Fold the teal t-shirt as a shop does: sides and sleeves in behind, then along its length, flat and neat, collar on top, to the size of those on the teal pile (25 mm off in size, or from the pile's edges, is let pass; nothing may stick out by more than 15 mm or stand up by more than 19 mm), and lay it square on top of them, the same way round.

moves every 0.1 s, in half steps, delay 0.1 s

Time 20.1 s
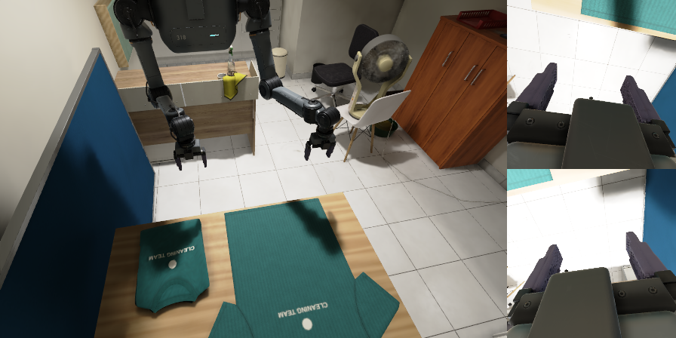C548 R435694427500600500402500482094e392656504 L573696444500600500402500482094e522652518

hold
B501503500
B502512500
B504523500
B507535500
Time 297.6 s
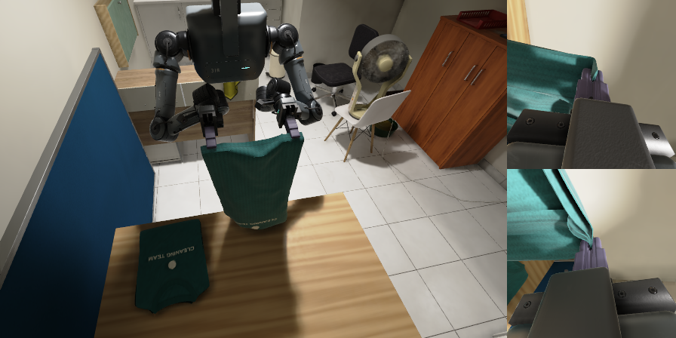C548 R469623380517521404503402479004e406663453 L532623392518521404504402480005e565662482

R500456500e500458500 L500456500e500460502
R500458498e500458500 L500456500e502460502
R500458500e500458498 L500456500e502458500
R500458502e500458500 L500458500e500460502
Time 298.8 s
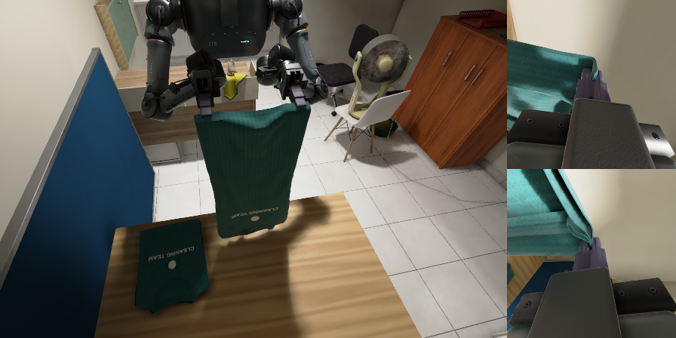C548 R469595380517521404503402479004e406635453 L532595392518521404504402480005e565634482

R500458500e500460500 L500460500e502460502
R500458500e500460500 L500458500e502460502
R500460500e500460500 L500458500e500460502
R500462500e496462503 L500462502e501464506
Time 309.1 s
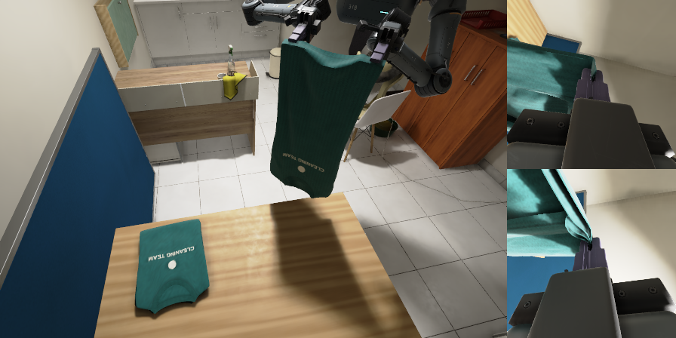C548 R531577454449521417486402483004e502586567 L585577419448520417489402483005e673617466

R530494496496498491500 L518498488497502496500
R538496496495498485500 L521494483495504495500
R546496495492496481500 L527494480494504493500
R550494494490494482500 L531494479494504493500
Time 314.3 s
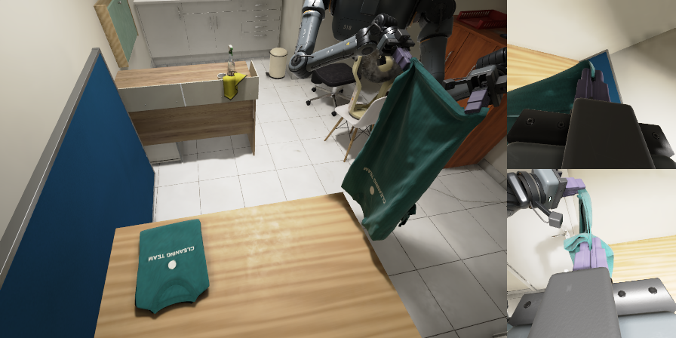C548 R621588435509521403401491489004e557629527 L633587373438521425440425528005e681635464

Re505518495
R500500500
hold
hold
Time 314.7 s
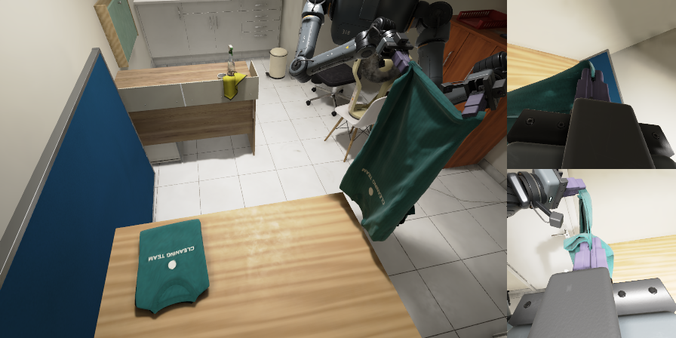C548 R621589435509520403401491489004e558634526 L633589372438521425440425528005e681639462

hold
hold
hold
hold
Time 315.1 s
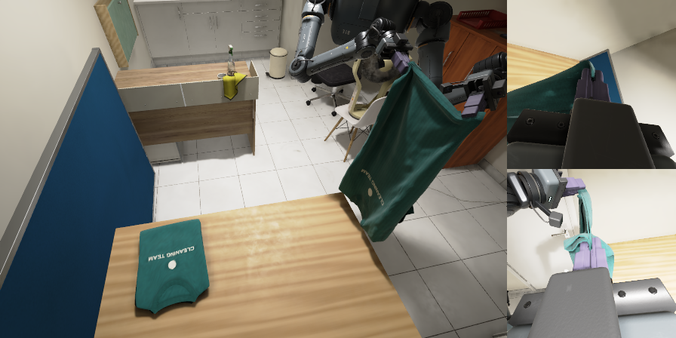C548 R621590435509520403401491489004e557634526 L633589372438521425440425528005e681639462

hold
hold
hold
hold
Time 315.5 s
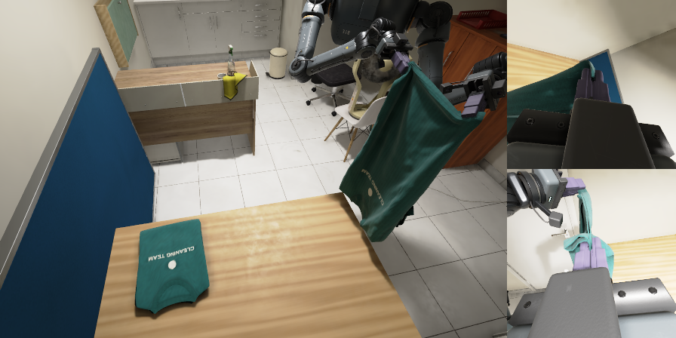C548 R621590435509520403401491489004e557634526 L633589372438521425440425528005e681639462

hold
hold
hold
hold
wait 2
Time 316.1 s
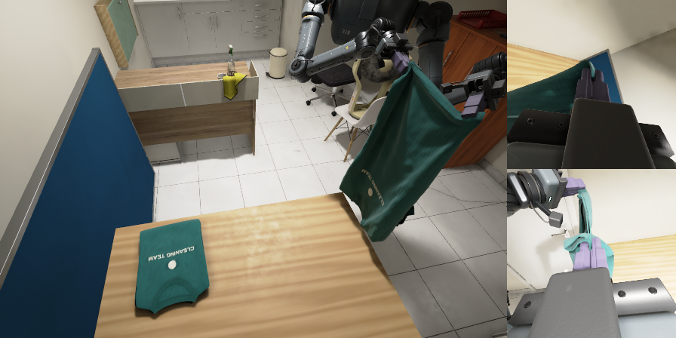C548 R621590435509520403401491489004e557634526 L633589372438521425440425528005e681639462

hold
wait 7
R496500501500500500500 L498500498e508500500
R492502500 L491502498e515500501
R487504498502502502500 L487506497500500498500e515500501
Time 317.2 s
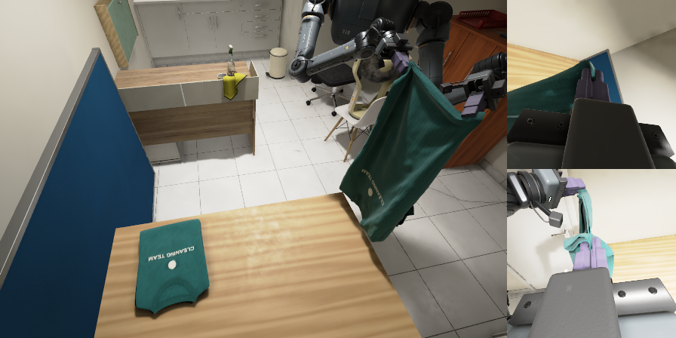C548 R621590435509521403401491489004e557634526 L633589372438521425440425528005e682639462

R484506499 L485508497502500498500e512500500
R479508498503502504500 L480510494e504500499
R475512497505504503500 L474512493504500497500e492500500
R466514495505504505500 L468516492504500497500
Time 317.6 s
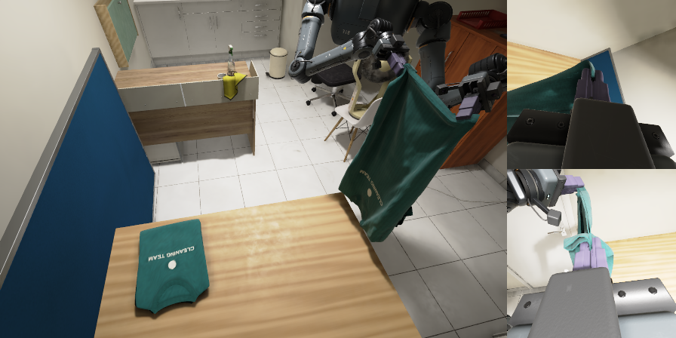C548 R618591435508523403401489490004e557636528 L629591372438523425439425528005e684639462

R462518493506504507500 L463518491503500495500
R460524494505506505500 L462524492503500495500
R458526492505506505500 L460526492504498497500
R456530493505504505500 L457532490504500497500
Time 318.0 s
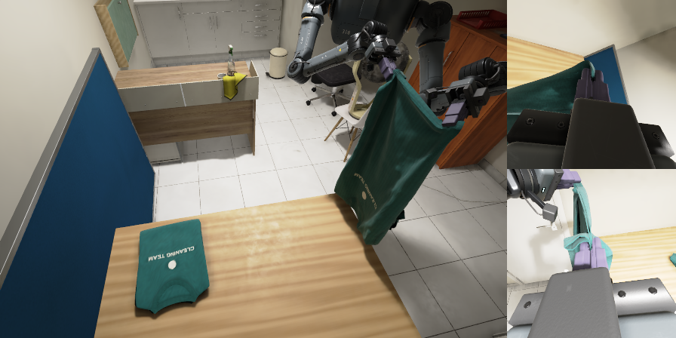C548 R610595434503527404401486493004e556638531 L622595370438527426437426525005e681639462

R456534495505504505500 L457534490504500497500
R458536494505504505500 L457536490
R458538492505504505500 L458538492502500500500
R460540492505504505500 L462540492504500497500
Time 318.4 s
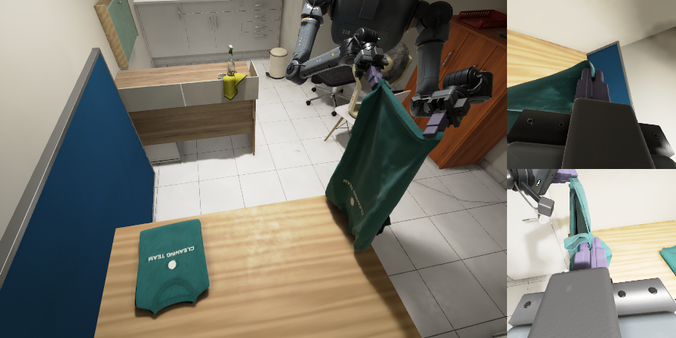C548 R600603432499532405402482495004e554643536 L612603368439530427436427523005e678641464

R462538492505504505500 L462540492504500497500
R460540494505504505500 L460540492
R460542494503504505500 L462542492502500500500
R460542494503504505500 L462542492504502499500
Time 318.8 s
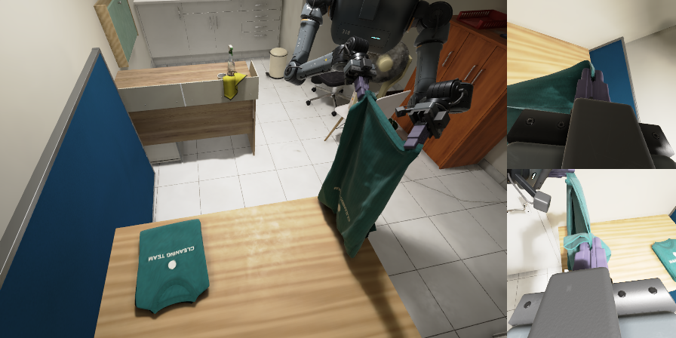C548 R591612430495536407402478497004e553646541 L603612366439533428435427522005e676642466

R462542493505504505500 L462542492504502497500
R462542493505504505500 L462542492504500497500
R462542493505504505500 L462542492
R460540492505502505500 L460540492502500498500e478500504
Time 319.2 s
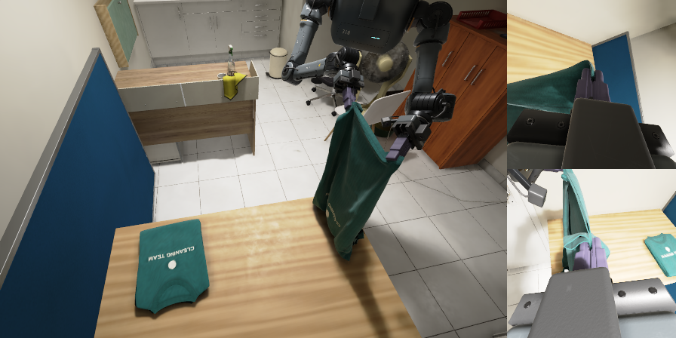C548 R582622429490539408403474499004e551649546 L594622365439536430435427520005e674643467

R460540492505502503500 L460538492
R458540494505504503500 L460540492502500500500
R460540494 L462540492
R460540492503502504500 L460540492
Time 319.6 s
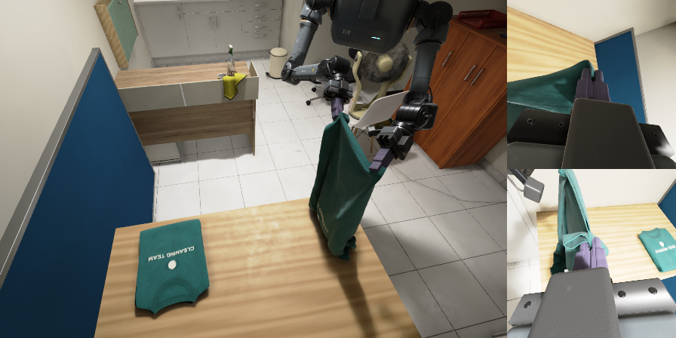C548 R573631427487542410404471500004e551651550 L585631363439537430434427519005e669642468

R458540492505502503500 L460540492
R460538494505502503500 L461538490
R462540493503502504500 L461538490
R460540492503502504500 L460542492
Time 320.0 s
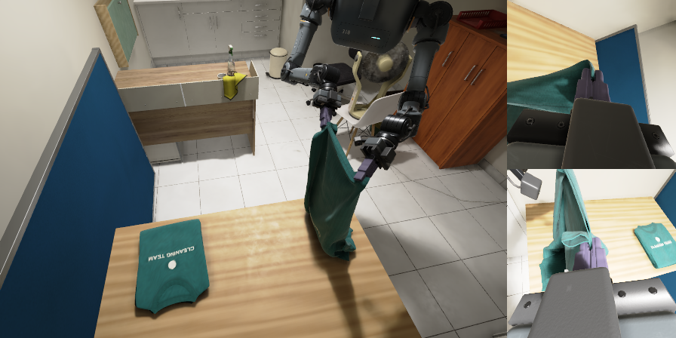C548 R564640425485545412405469501004e551653554 L576640361439537430434427519005e665641467

R458538492505502503500 L460540492
R460540494 L460540492
R460540494502502502500 L460538492
R462538493503504504500 L462538493
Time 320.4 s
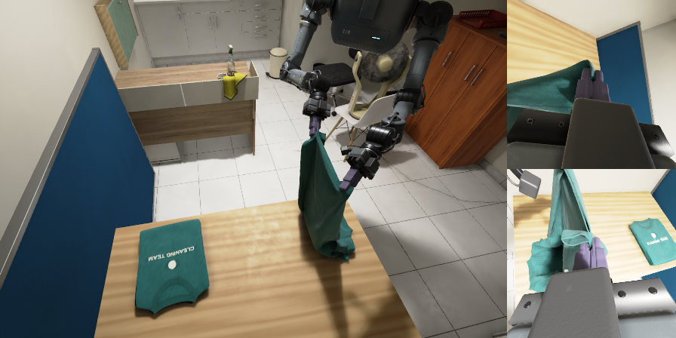C548 R555649424483547413406467501004e549653556 L567649359439537430434427519005e658638467

R462534493505504503500 L464536493
R466532495 L468534492
R469530496502502502500 L470530494
R474526495503502504500 L474526495
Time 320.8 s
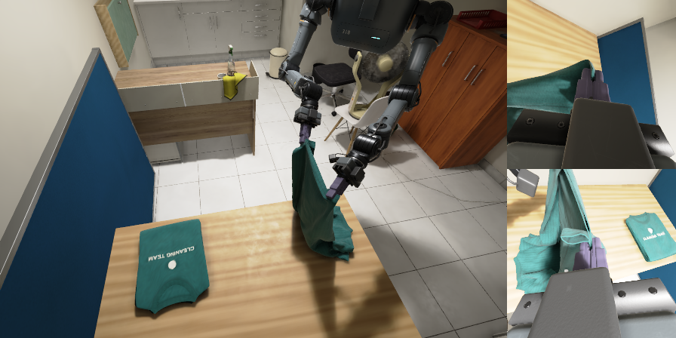C548 R547657422480549415406466502004e548653556 L559657358439537430434427519005e651633465

R479522496 L478522494
R483518497 L483516495
R485514499 L487512498
R489510498502500502500 L491510498
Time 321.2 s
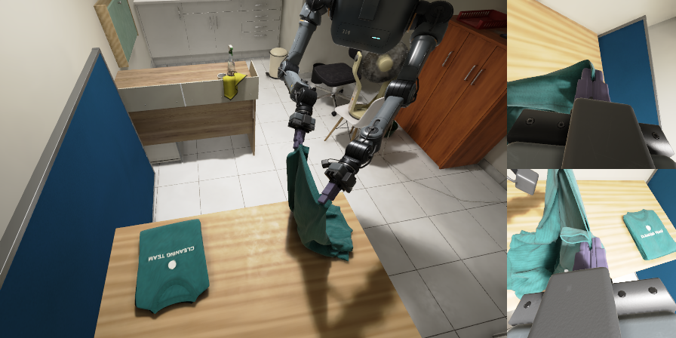C548 R542662421479550416407464502004e547652557 L554662357439537430434427519005e645627464

R494506499 L493508497
hold
R498500500
L500500500
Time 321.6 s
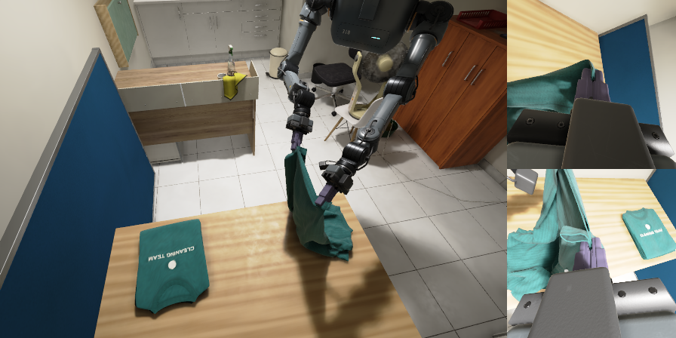C548 R540664421479550416407464502004e546652556 L552664357439537430434427519005e642624463

hold
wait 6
R502500502 L502500500
B501499500
R504500501 L504500499 B502498500
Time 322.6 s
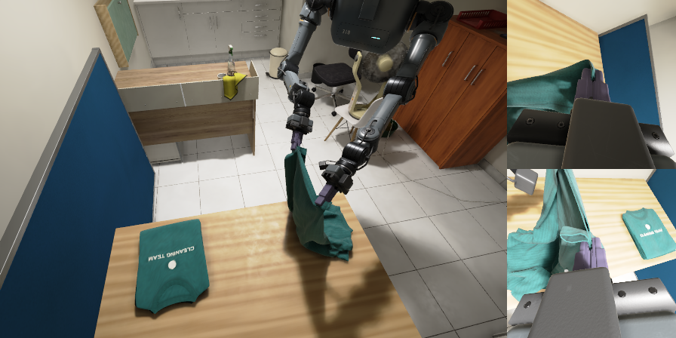C548 R540664421479550416407464502004e547652556 L552664357439537430434427519005e642624464

R504498501 L504498499 B502498500
R507500503 L508500500 B502497500
R509500502 L511500502 B503497500
R509500502 L509502502 B503496500
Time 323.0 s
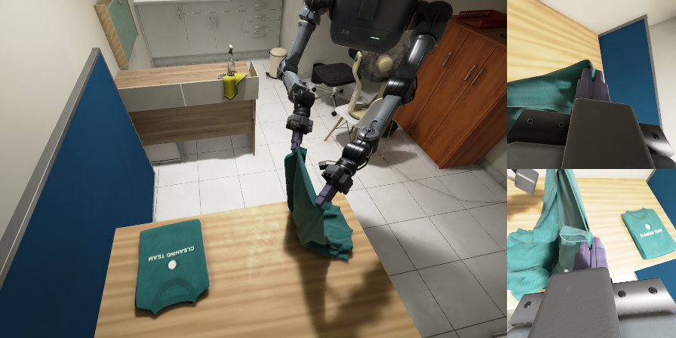C548 R540664421479550416407464502004e545652556 L552664357439537430434427519005e643626464

R511498502 L510498500 B504496500
R513500503 L513500502 B504495500
R515500503 L515502503 B505495500
R515500505 L515500503 B505495500
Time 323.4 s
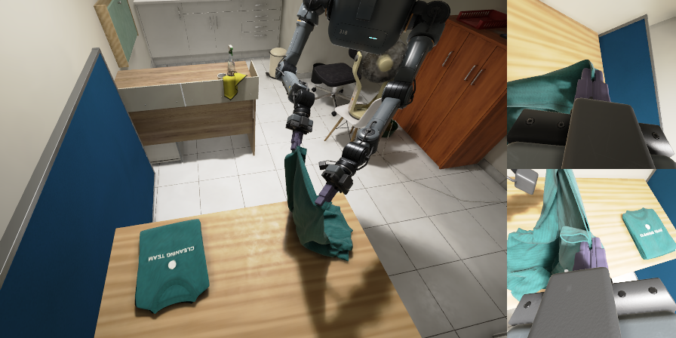C548 R540664421479550416407464502004e544653556 L552664357439537430434427519005e643629464

R517500503 L517500503 B506494500
R517500503 L519498502 B506493500
R517498505 L519500502 B507493500
R522500506 L519500504 B507492500
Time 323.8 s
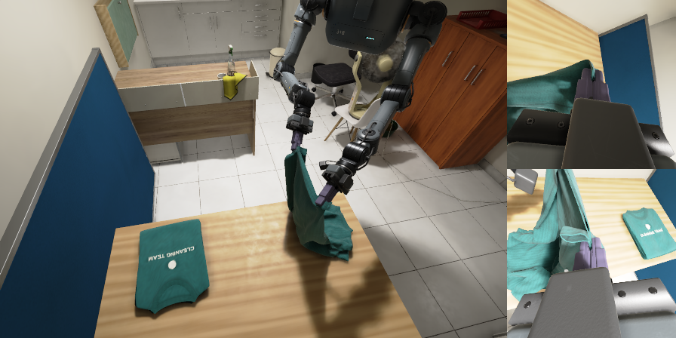C548 R540664421479550416407464502004e541653556 L552664357439537430434427519005e643634465

R521500504500502500500 L521500504 B507492500
R522500506 L521500504 B508492500
R523498503 L525500503 B508491500
R525498503 L525498503 B509491500
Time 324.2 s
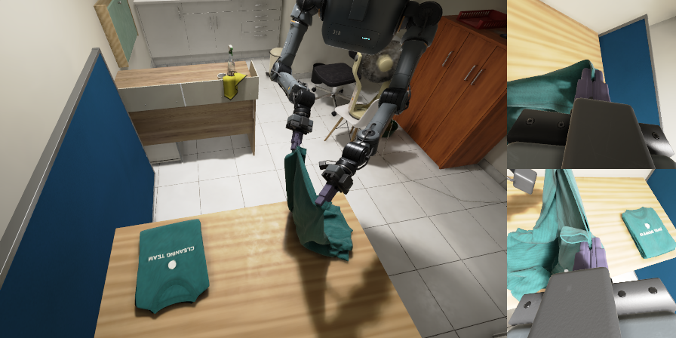C548 R540664421478551417407464502004e537653555 L552664357439537430434427519005e643638465

R526498507 L524502505e527516503 B509491500
R528500507 L525500503 B509490500
R527500505 L527500505 B509489500
R528500507 L528500507 B510489500
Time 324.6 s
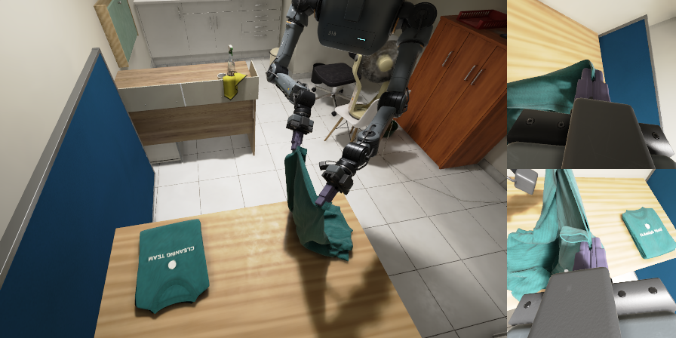C548 R541664421478551417407464502004e532654553 L552664357439537430434427519005e643641465

R528498507 L529500504 B510489500
R530500506 L529498504 B510489500
R530500506 L532500506 B511489500
R530500506 L532500506 B511489500
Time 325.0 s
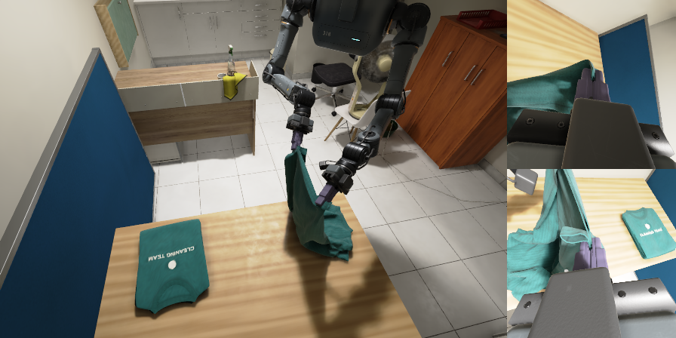C548 R541664421478550416407464502004e526654551 L552664357439537430434427519005e642645466

R530500506 L529500504 B511488500
R532500508 L532500506 B511488499
R532500508 L532502506 B511488499
R534498505 L532500506 B511488500
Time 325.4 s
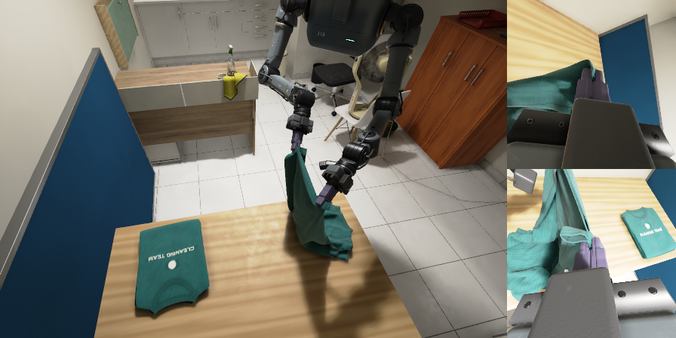C548 R540664421478551417407464502004e520654549 L552664357439537430434427519005e641648467

R534498507 L534500505 B511488500
R532500508 L534500505 B512487500
R532502508 L532500506 B512487500
R532500506e501492485 L532500506 B512488500
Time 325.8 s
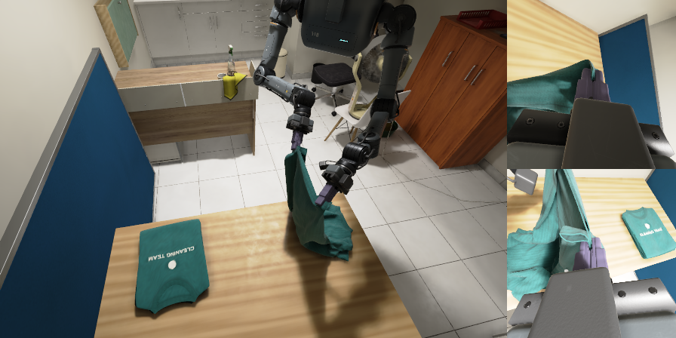C548 R541664421478551416407464502004e514653545 L552664357439537430434427519005e639650468

R534500507 L536500505 B511488500
R534498505 L534500505 B511487500
R532500508 L532500508 B512487500
R532500508 L532500506 B512488500
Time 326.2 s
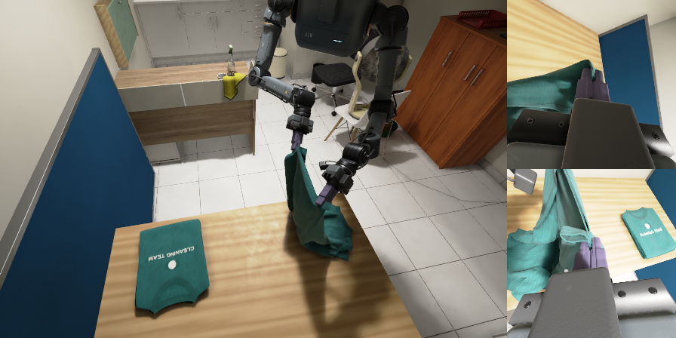C548 R541664421478550416407464502004e508652541 L552664357439537430434427519005e637652468

R534500505 L533498503 B511488500
R534500507 L534500505 B511488500
R530500508 L532502508 B511488500
R530500506 L532500506 B511488500
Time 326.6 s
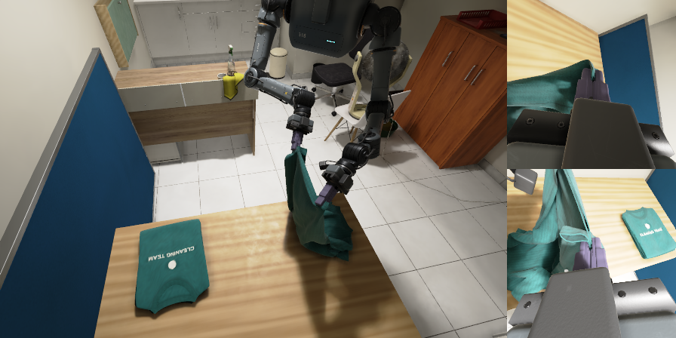C548 R541664421478551417407464502004e503651536 L552664357439537430434427519005e635653469

R532498506 L532498506e528500507 B511488500
R532500506 L532500506 B511488500
R530500506 L529500504 B511489500
R530500508 L527500505 B510489500
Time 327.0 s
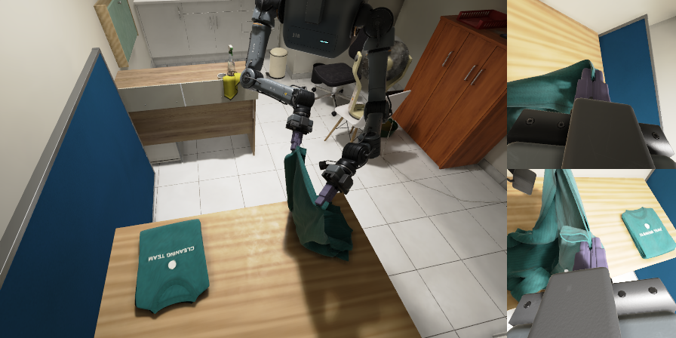C548 R540664421478551417407464502004e499650531 L552664357439537430434427519005e634653470

R528500507 L529500504 B510489500
R528500507 L530500506 B510489500
R527498505 L527502505 B510490500
R527498505 L525500503 B509490500
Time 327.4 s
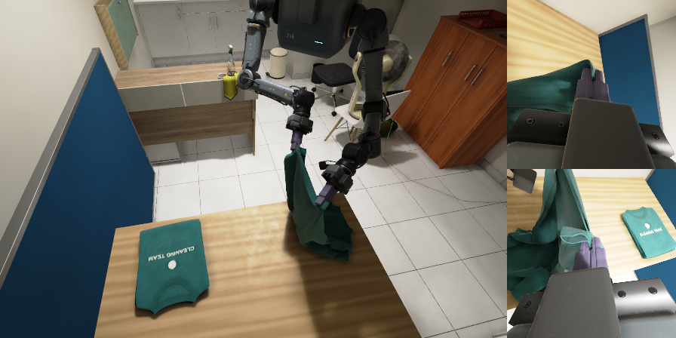C548 R540664421478551417407464502004e495648527 L552664357439537430434427519005e631654471

R526500505 L525500503 B508491500
R524502505 L526500505 B508491500
R524500505 L524500505 B508491500
R521498504 L521500504 B508491500
